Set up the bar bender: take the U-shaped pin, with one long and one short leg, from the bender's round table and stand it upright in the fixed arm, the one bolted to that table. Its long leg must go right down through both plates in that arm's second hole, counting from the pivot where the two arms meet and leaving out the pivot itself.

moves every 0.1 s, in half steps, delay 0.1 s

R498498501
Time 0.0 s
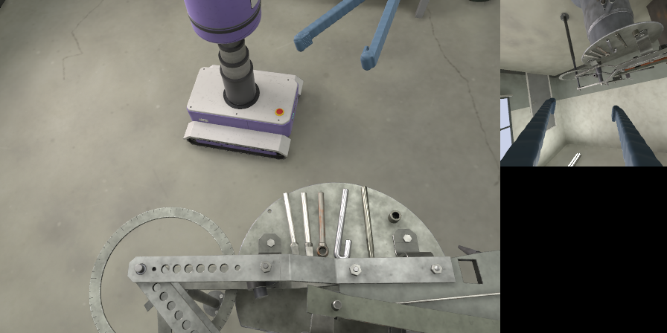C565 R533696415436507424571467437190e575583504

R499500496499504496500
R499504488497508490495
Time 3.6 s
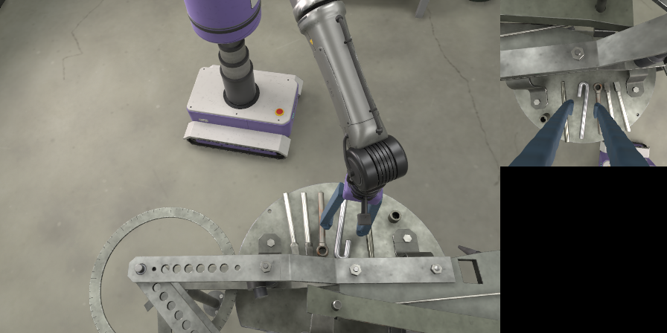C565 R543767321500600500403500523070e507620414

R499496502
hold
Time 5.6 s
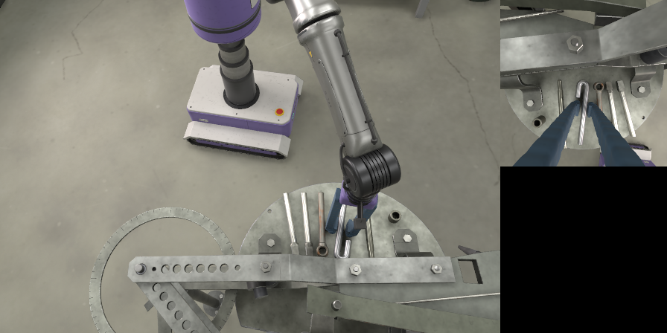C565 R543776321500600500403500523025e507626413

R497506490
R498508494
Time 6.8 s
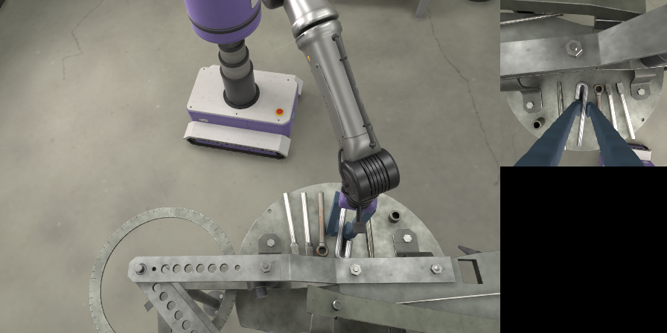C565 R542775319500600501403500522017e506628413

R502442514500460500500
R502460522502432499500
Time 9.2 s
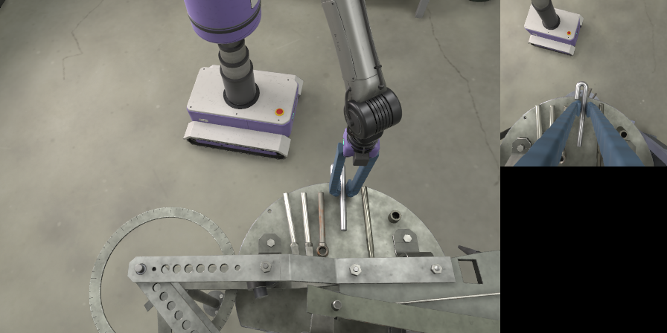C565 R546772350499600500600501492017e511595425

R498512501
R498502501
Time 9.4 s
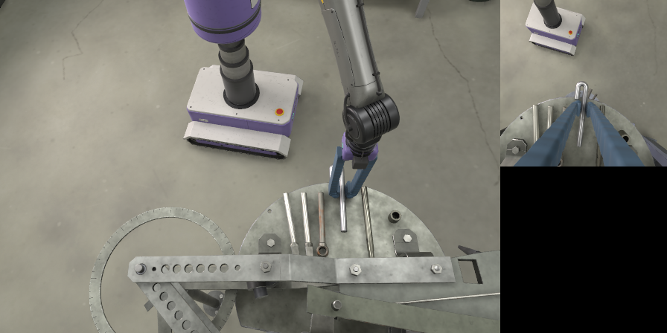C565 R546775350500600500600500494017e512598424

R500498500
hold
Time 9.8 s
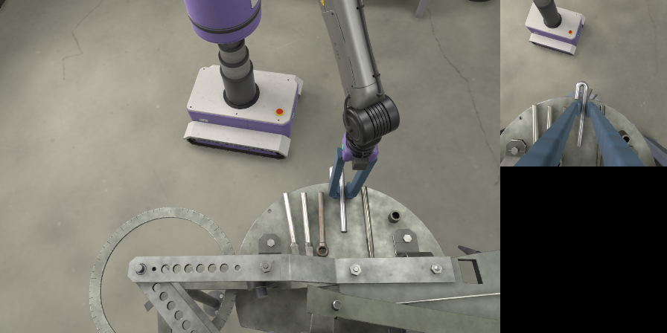C565 R546776350499600500600501494017e512599424

hold
hold
hold
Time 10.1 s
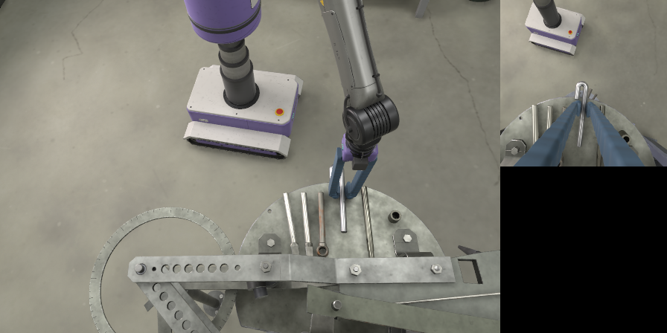C565 R546775350500600500600500494017e512599424

hold
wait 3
R498496501500500500510
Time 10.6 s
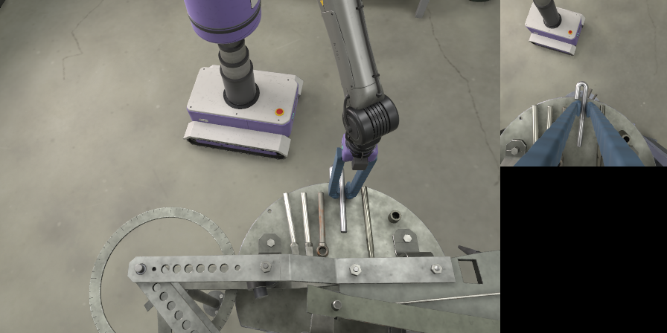C565 R546775350500600500600500494017e512599424

R498496501500500500507
hold
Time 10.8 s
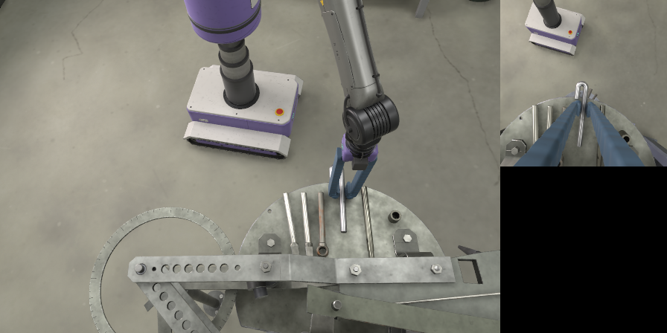C565 R546775350500600500600500494025e512599424

hold
R499496502
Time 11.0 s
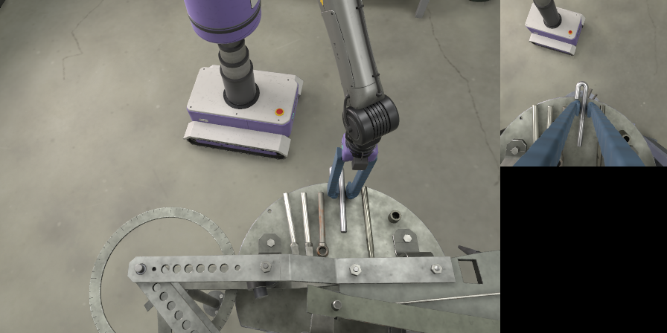C565 R546775350500600500600500494024e512599424

R499484504498498499500
R498470507496498501500
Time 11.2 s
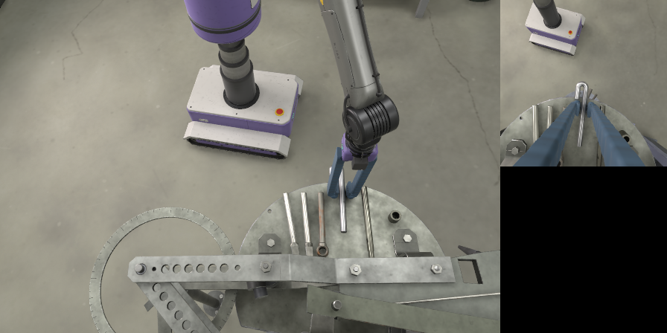C565 R546775350500600500600500494024e512598424

R494464514491500511500
R492470517485500521505
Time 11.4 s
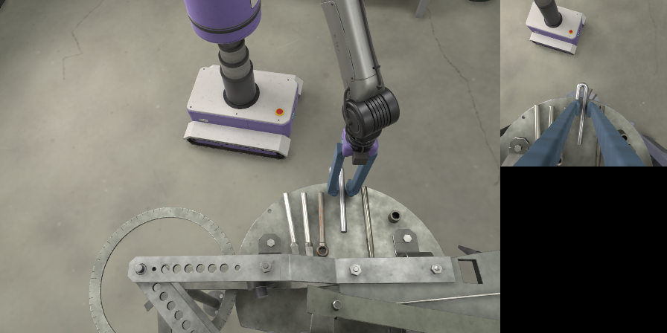C565 R546771351499600498600501494024e512595425

R493478519481498526500
R492484515477496528508
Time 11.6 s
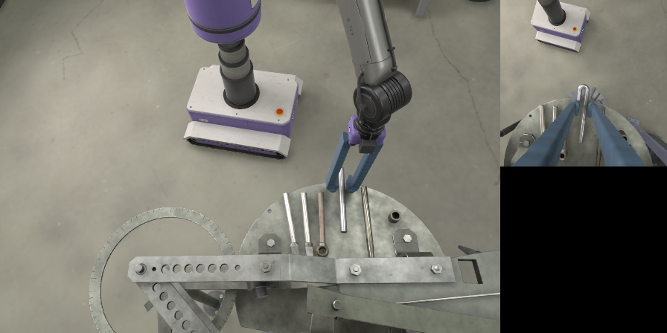C565 R545769353490599491599509494029e516590430

R490490517474494524500
R492492517473494522510
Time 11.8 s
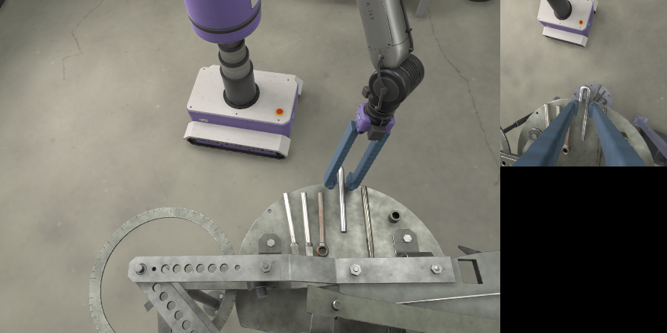C565 R544768354482597482598518495036e522587435

R494494516473492516500
R494496514476492511500
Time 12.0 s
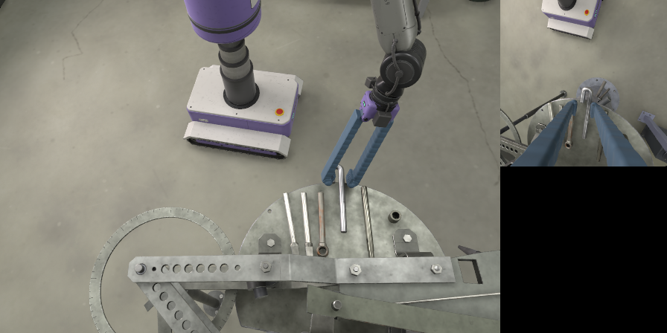C565 R544767356476593472597524495046e528585440

R492494517479492506512
R496496516483492499500
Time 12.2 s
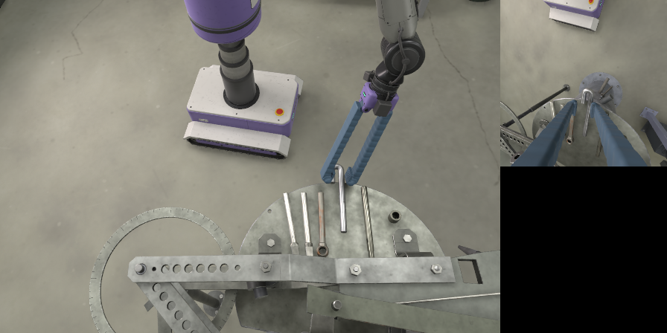C565 R543767358474589463596526496051e532583444

R494500516486494494500
R492500517488494493500
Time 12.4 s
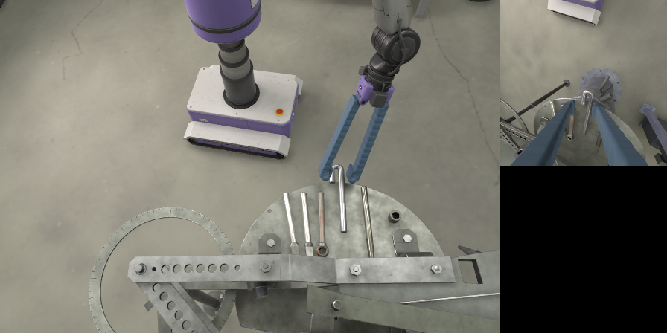C565 R543767360477587457597525498058e534581447

R497500518491494490504
R499504519496498485500
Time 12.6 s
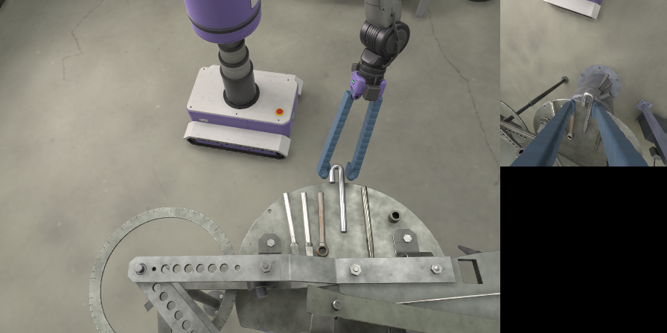C565 R542768362480586452598522499062e534579448

R495506518497500482500
R495506520499498482500
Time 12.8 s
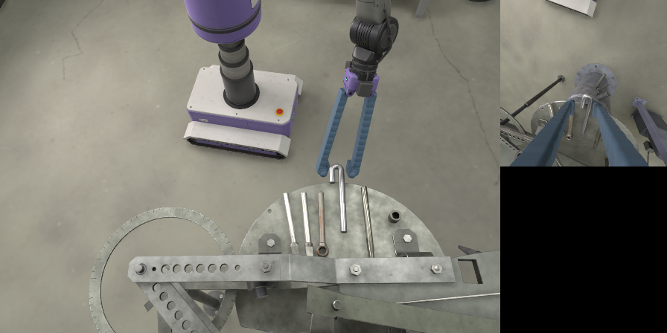C565 R542769365486586451599516499062e532578448

R496508522503500480500
R496512522506502479500
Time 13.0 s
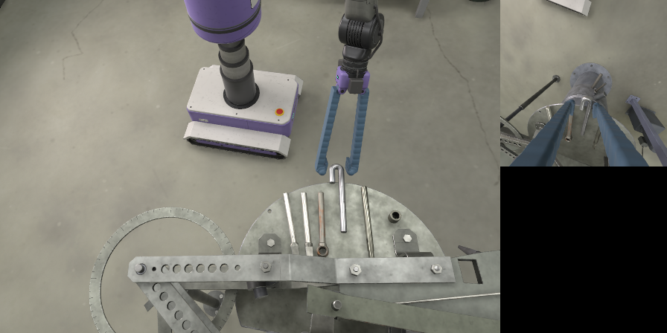C565 R542770367492587450600509500062e530576447

R494512516506502486500
R496510509506502492500
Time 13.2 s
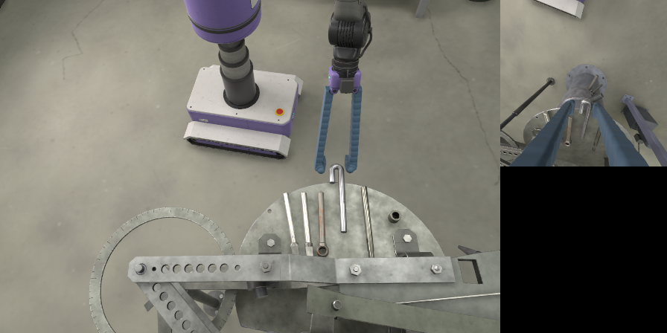C565 R541771369498588452600502499062e526575446

R499506504
hold
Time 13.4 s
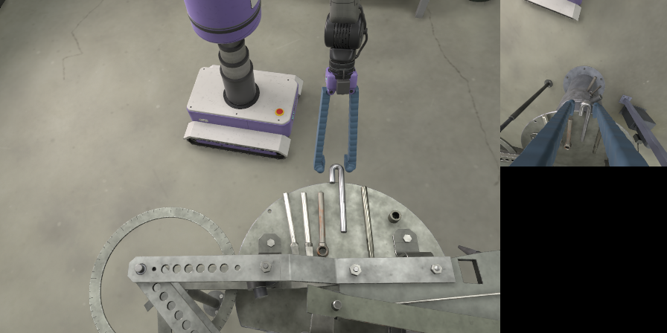C565 R541773370499589454600500498062e524575444

hold
hold
hold
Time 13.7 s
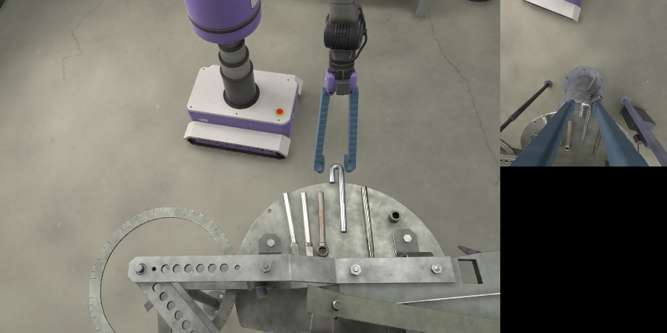C565 R541773370499589454600500498062e524575444

hold
R507510496500506500500
R512522490500510500497
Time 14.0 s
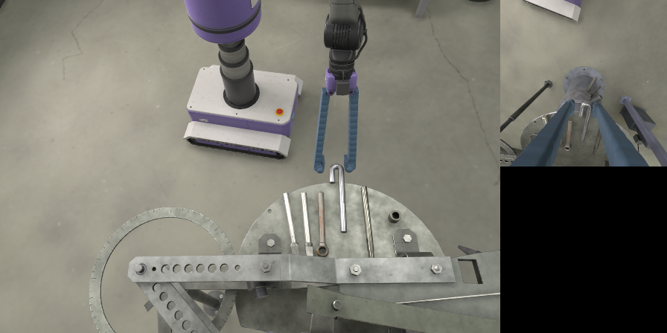C565 R541773370499589454600500498062e524575444

R509530487
R502526485
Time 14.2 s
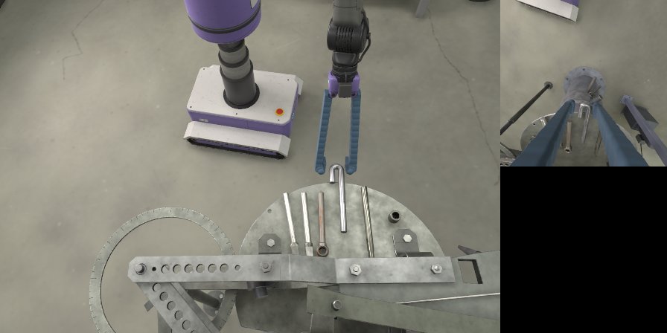C565 R543776369498589455600500494060e526578444

R498520486
R499512490
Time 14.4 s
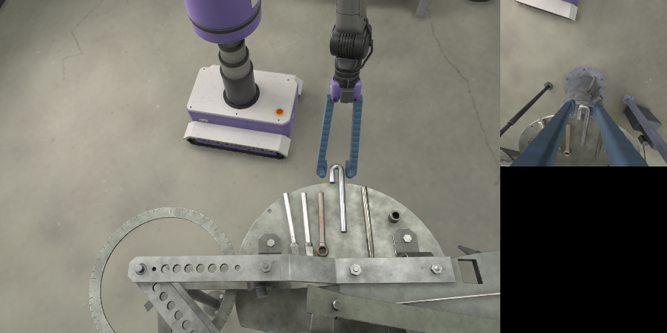C565 R543779368497589455600500494059e527581442

R499508496
hold
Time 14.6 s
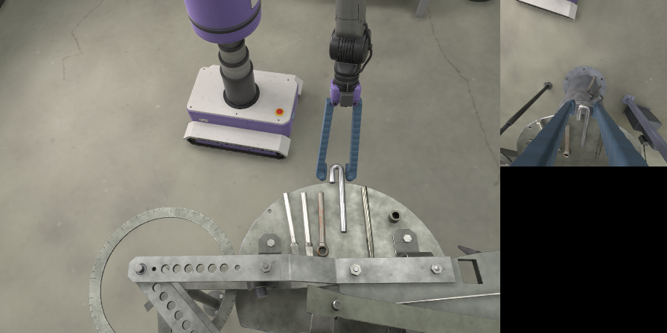C565 R543781366497589455600500494059e527583441

hold
hold
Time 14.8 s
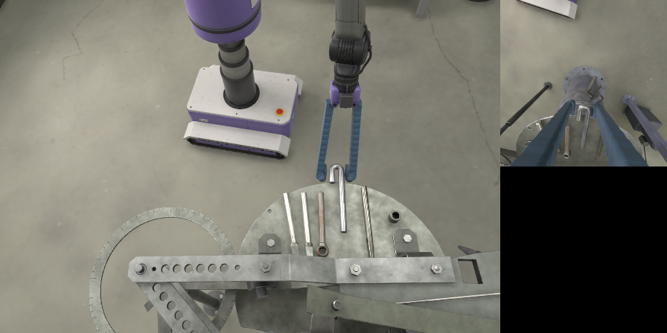C565 R543782366497589454600500494059e527584440

hold
R498498501500500500460
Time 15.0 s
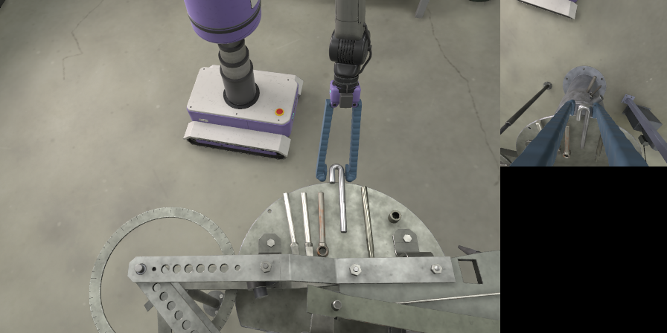C565 R543782366497589454600500494059e527584440

R498498501500500500460
R500498500500500500460
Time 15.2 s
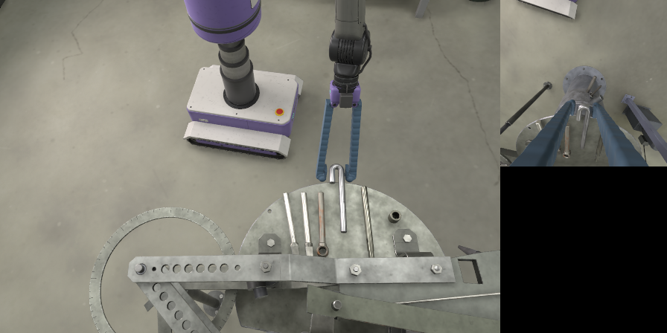C565 R543782366497589454600500494052e527584440

R500496500500500500490
R500496500500500500490
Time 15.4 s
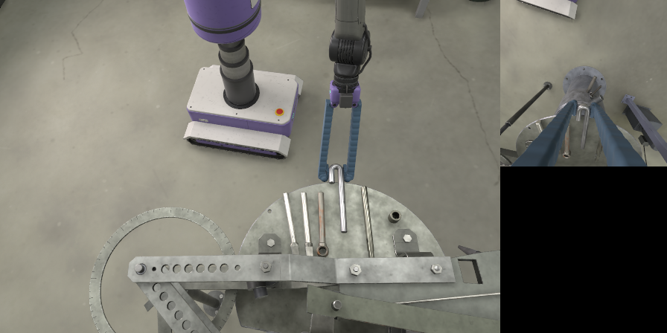C565 R543782366497589454600500494045e527584440

R500496500500500500490
hold
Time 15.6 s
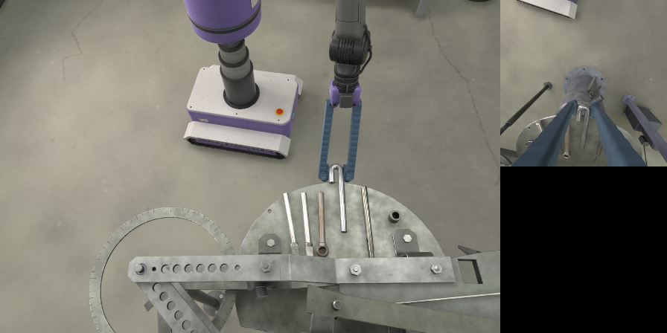C565 R543782366497589454600500494045e528584440

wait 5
R498496499
hold
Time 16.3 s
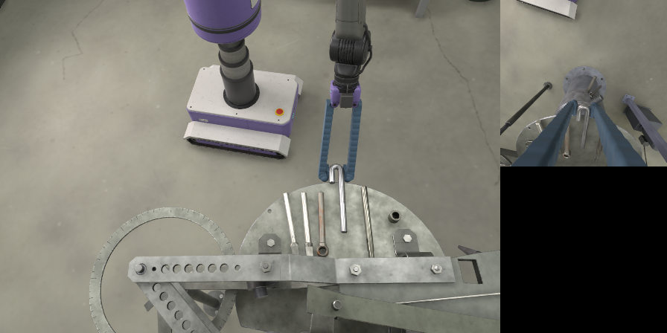C565 R543782366497589454600500494045e528584440

hold
hold
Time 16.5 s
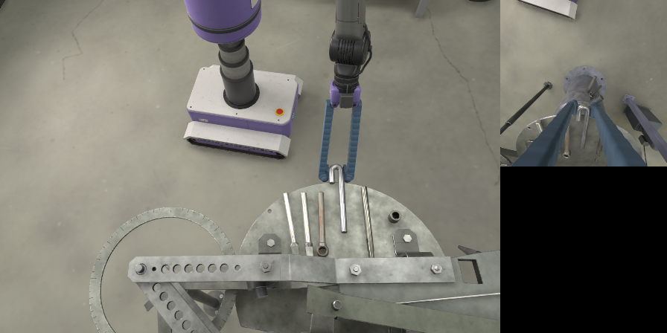C565 R543782366497589454600500494045e527584440

R505488503504504493500
R513480502511508486500
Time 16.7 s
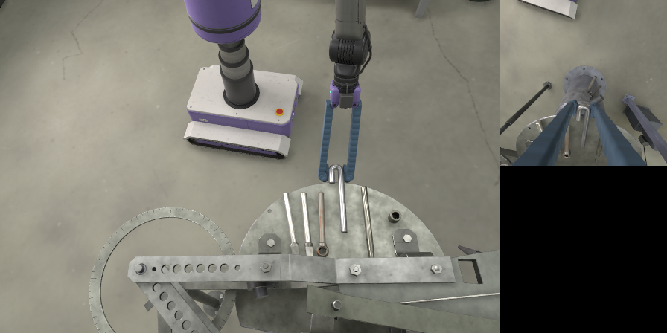C565 R543782366497589454600500494045e527584440

R520470503517514478500
R529462500519518472500
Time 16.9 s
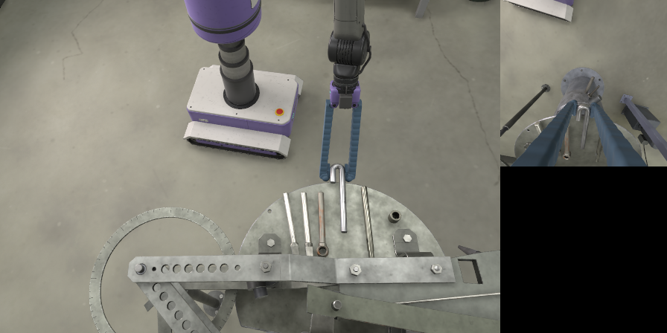C565 R544780366500591458600496491045e525582440

R532450495523522464500
R532442489526526459500
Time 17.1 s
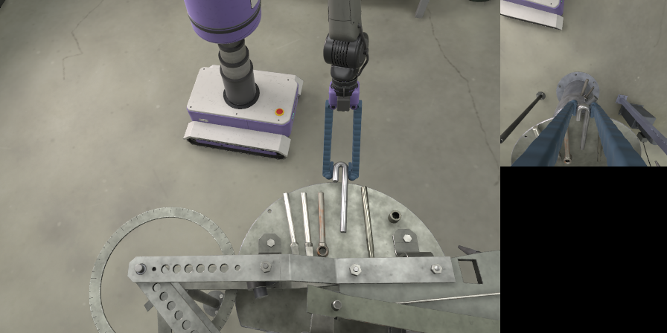C565 R548777366507593464598487484045e519578439

R532434482526528455500
R532430474528530452500
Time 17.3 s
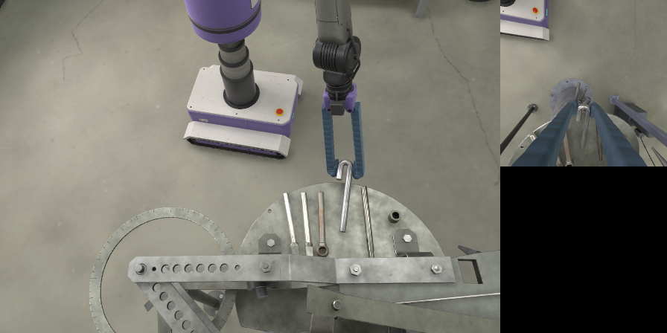C565 R551772366518595473593475473045e510574437

R526428469525530451500
R520430467525530451500
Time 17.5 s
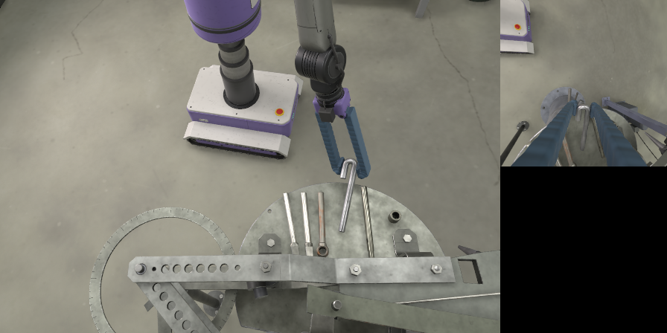C565 R554765364531593480584463459045e501572434

R515434464523534452500
R512436461521538452500
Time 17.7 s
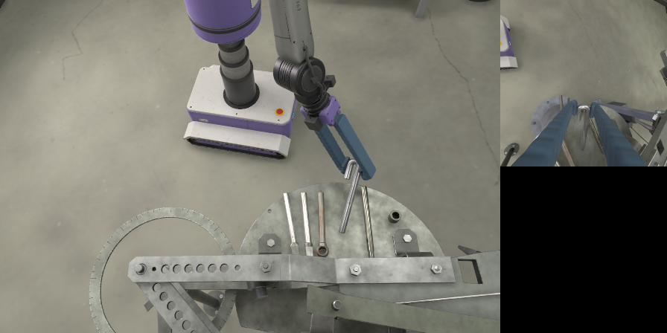C565 R557758361546588486571454447045e491573430

R513434459521540456500
R511426459518542463500
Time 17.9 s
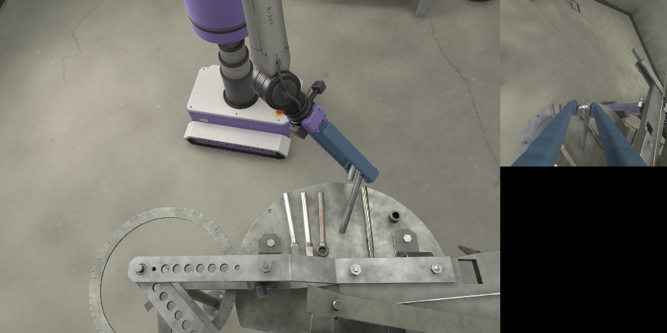C565 R558752356559580486554448434045e483575427

R505402467513538473500
R493378477506532484500
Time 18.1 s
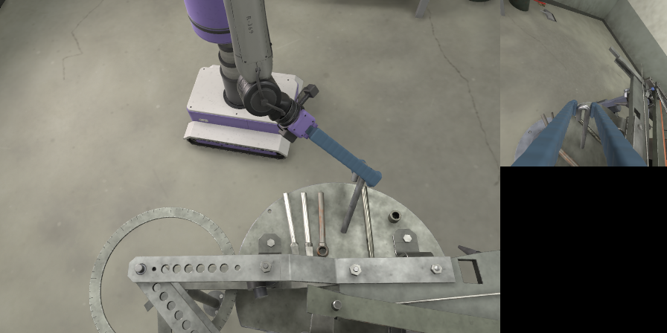C565 R559744351567572482535448422045e478575425

R482370480504528491500
R470378477504526493500
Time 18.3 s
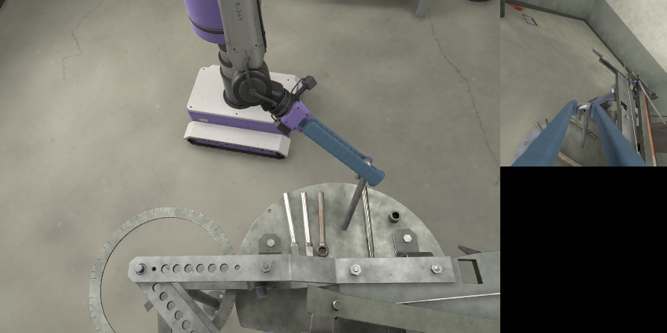C565 R559732348570567475520448417045e476568430

R460384470504526493500
R450388465502528491500
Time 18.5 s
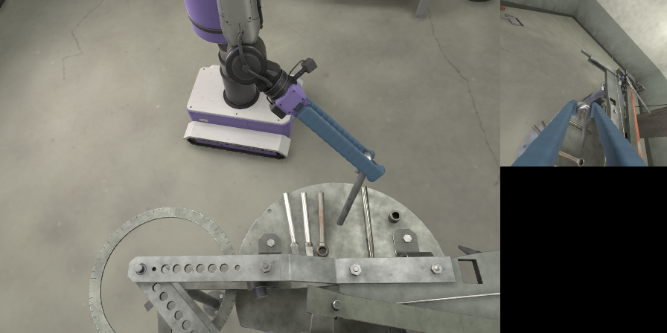C565 R556718346568566469510449414044e474558438

R441392461500530492500
R435398456500530494500
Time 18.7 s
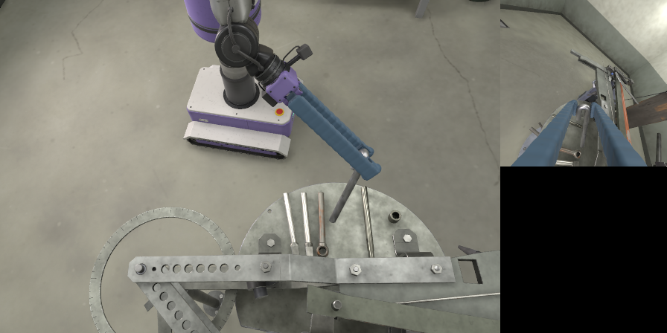C565 R551707342567565463499451413044e471550444

R429406456502528493500
R423408452500530494500
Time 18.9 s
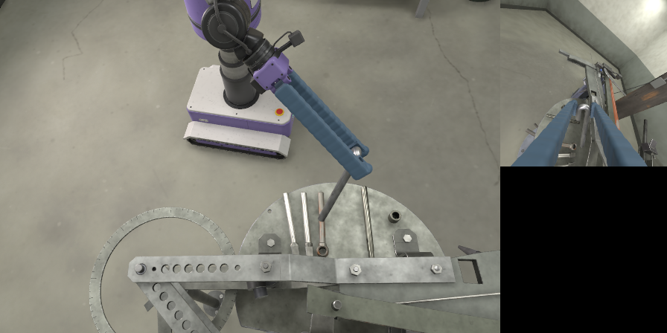C565 R544696337564563455487452413044e468544451

R420414448500532492500
R418418447500534492500
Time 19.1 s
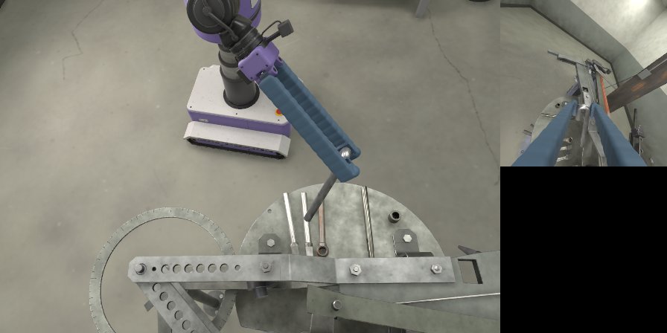C565 R535686332560562449476453415044e465539456

R415424444500532494500
R413428444502532491500
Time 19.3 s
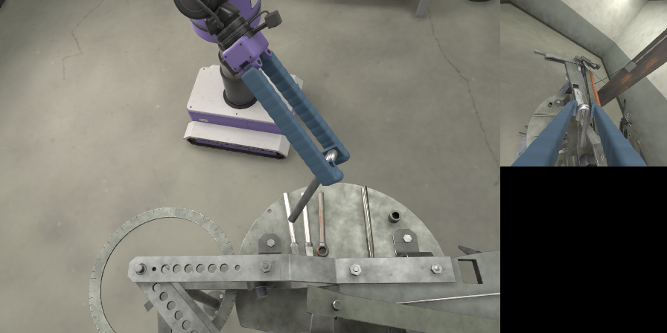C565 R526678326555560442464455418044e462535461

R410430443501534489500
R408436441500534492500
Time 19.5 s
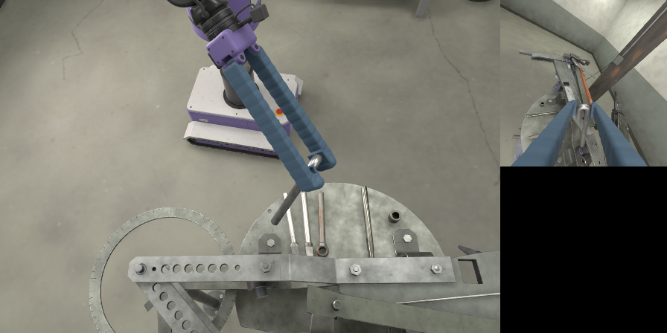C565 R517670320550559437453458423044e460533465

R406438442500534492500
R403442441501534489500
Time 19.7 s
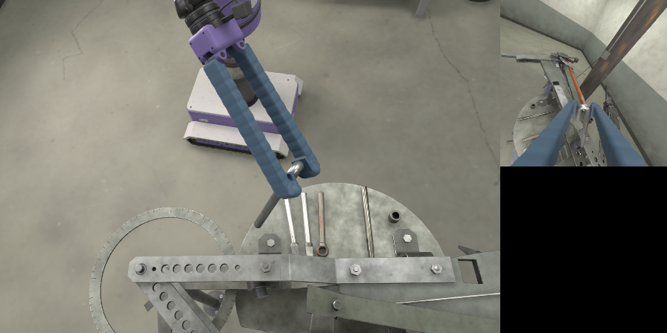C565 R506664313544558432442461429044e458531467

R400446442500534487500
R398450442500534485500
